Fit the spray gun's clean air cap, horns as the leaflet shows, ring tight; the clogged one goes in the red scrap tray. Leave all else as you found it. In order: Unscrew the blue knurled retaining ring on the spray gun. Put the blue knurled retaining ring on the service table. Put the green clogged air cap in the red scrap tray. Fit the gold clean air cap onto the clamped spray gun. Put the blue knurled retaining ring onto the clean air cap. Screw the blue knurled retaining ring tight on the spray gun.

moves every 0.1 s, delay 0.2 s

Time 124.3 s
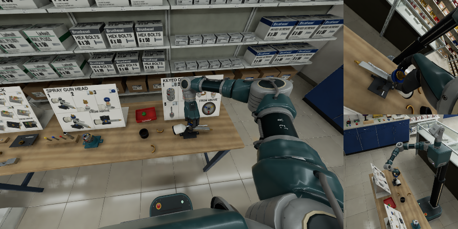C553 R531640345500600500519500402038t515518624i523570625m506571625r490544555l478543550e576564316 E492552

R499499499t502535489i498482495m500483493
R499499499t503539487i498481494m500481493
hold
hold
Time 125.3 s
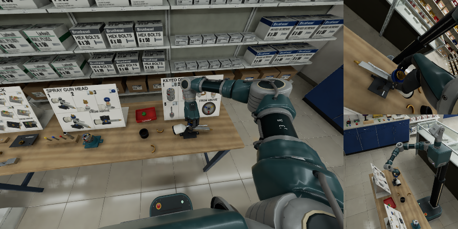C552 R531640345500600500516500401037t514518624i524570625m506571625r490544555l478543550e576565316 E492552

R498500498500540500500t503531491i498485496m500485494e522503488
R498500498500548500500
R498500498500553500500t504535489i497483495m499483493e534500478
R498500499500555500500t504539486i497481494m499481492
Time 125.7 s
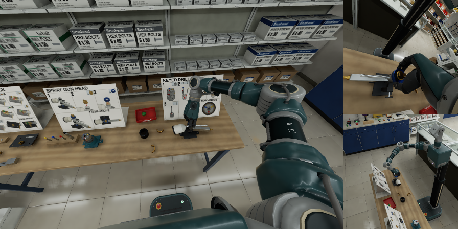C553 R530640345500600500466500406037t514518624i524570625m507571625r490544555l478543550e583565312 E492552

R498500499501555500500t505541485i497480494m499480492
R498500499501555500500e535494468
R498500499501553501500
R498500499501545501500e521487478
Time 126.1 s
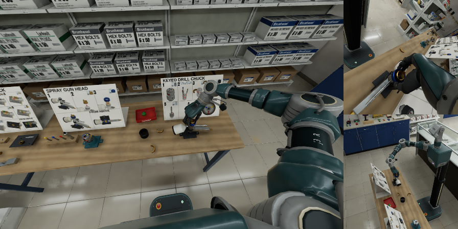C552 R530641345501600500408501462037t514518624i524570625m507571625r490544555l478543550e598565301 E492552

R498500499500537500500
R498500499500533500500
R498500499501531500500
R498500498500528500500
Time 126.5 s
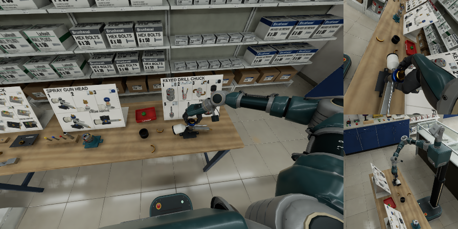C552 R529641346500600500403501526037t514518624i524570625m507571625r490544555l478543550e607560292 E492552

R498500498500526500500t506540486
R498500498500526500500e505517490
R498500498500530500500e506527488
R498501498500535499500t507539487i498482494m499481493e502530492
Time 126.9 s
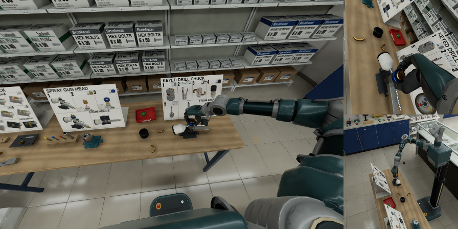C552 R530641346500600500419500559037t513518624i524570625m507571625r490544555l478543550e610557289 E492552

R498500499500538499500t506537488i498482495e497531497
R499500499500544499500
R499501499500551499500i497483495m499482494
R499501499500552499500t506536489
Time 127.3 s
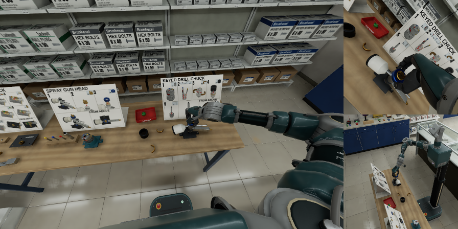C552 R529641346500600500465500594037t513518624i524570625m507571625r490544555l478543550e610570286 E492552

R500500499500548499500t506535489m499483494
R500501498500539499500
R499501498500529499500e480508517
R499500498499517499500t505537488i498482494m500482493
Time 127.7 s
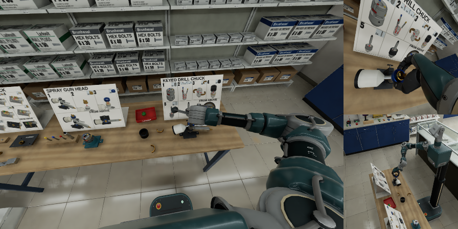C552 R530641347499600501537500593037t514518624i523570625m505570625r490544555l478543550e601580294 E492552

Rt505538487i498481494m500481493
Rt505539487
R499500498500500499500t505534490i498483495m501483494
Rt504528493i499486496m501486495
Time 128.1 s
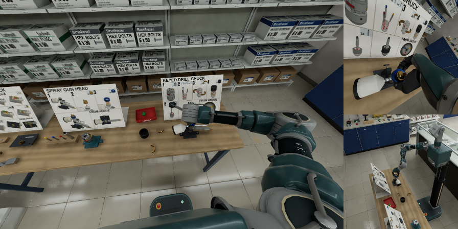C552 R530641346500600500555500583037t515518624i523570625m505570625r490544555l478543550e595582299 E492552

Rt503525494i499488497m500488496
Rt501512498i499494499m499494498
R498501499500499500500t499500500i499500500m499500500
Rt500499500i499501500m500501500
R499500498500498500500t500499500i500501500m500501500
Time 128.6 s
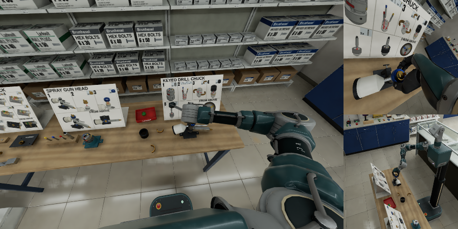C552 R530641346500600501555499583039t515517624i524571625m505571625r490544555l478543550e595582299 E492552

R499500498499493500500t500499500i500502500m500502500
R499500498500486500500t500497500i500503500m500503500
R499500498500475500500t500494500i500509500m501509500r500498504l500500503
R499499498500463500500t500496500i500507500r500497506l500498503
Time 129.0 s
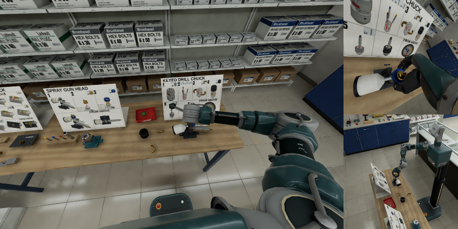C552 R530641346500600500551500586043t515515624i523573625m505573625r490544555l478543550e596582298 E492552

R499498499500454501500t500499500m501505500r500498507l501498504e530477474
R500499499500449501500m500501500l501498505
R500498499501452501500r500500504e521477479
R499498499501459501500r500500502
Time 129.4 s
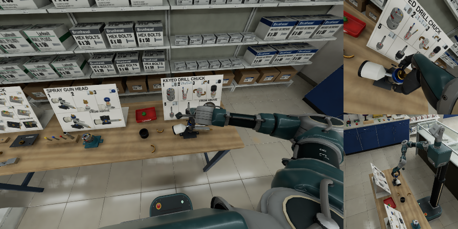C552 R530641346500600499501501600055t515511624i523581625m506582625r490541561l478541554e606576290 E492552

R499498499500463501500r500500502l500500502
R499499499500466501500e503482500
R499499500501469501500r500499501e499479506
R500498501501471501500l501499501
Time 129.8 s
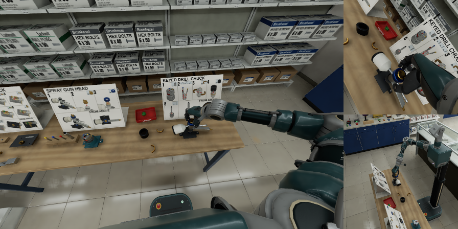C552 R530641346501600499440501580055t515512624i523581625m506582625r490541565l478540558e612568285 E492552

R500499500500472500500
R499499499500470500500
R499499498500467500500
R499499498500465500500e488506515
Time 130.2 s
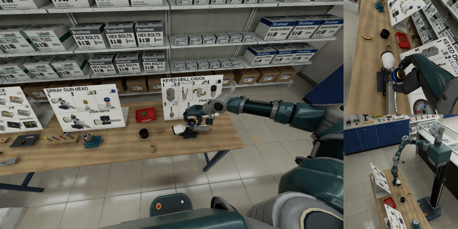C552 R530641346501600500409501541055t515512624i523581625m506582625r490540566l479539560e611562288 E492552

R498499498500460500500
R498499499500452500500
R498500499500446500500e469510530
R499500499500445500500
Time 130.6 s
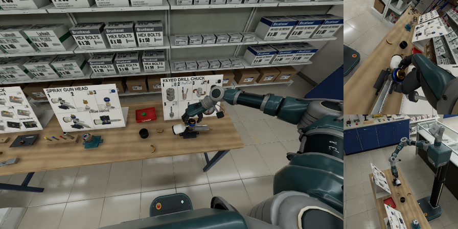C552 R530641346501600500401501485055t515512624i523581625m506582625r490540566l479539560e605565294 E492552

R499500498500445500500e461503532
R499500498500445499500
R499499499500447499500
R500499498500452499500e468497519
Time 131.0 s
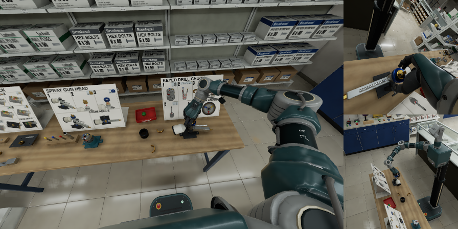C553 R530641345499600501444500417055t515512624i523581625m506582625r490540566l479539560e591568306 E492552

R500499498500461499500
R500499499501470499500
R500500499501482499500
R500500499500493499500
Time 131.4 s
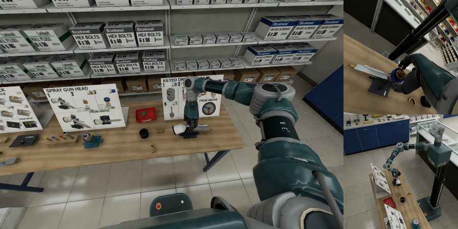C553 R530640345499600500507500400055t515512624i523581625m506582625r490540566l479539560e578567314 E492552

hold
hold
hold
hold
hold
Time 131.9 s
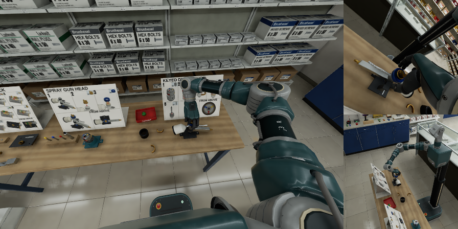C553 R530641345500600500518500402055t515512624i523581625m506582625r490540566l479539560e576567315 E492552

R499500498
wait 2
Rt500501500
Rt500507500i501494500m500494500
R499499498501501500500t500512500i501489500m500488500
Rt500506500i500497500m500498500
R499499499500502500500t501518497i499493499m500494498r500501498l500501498
Rt503533490i498486496m500488495r500500497l500500497
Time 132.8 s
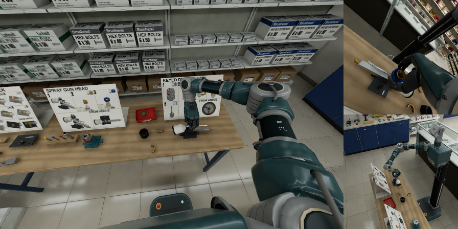C553 R530641345500600500517500401043t515517624i524575626m506576625r490540566l479539560e576567315 E492552

R499499498500502499500t505541484i498480494m500482493r500500497
R499499497500508499500t505539485r500500497l501500498
R499499497500517500500t505541483i497477494m499480493r500500497l501501498
R500499497500529500500r500500497l501501498e514501493
